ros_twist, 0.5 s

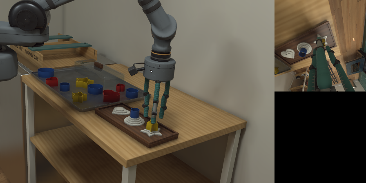R 532 -292 926, 0 1 -100, 34 -94 -1, 45. Camera -185 -1093 1397, 59 74 -34, 80 -60 8

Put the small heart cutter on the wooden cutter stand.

twist: {linear: {x: 0.056, y: 0.158, z: 0.027}, angular: {x: -0.02, y: 0.01, z: -0.63}}
gripper: {position: 0.045}
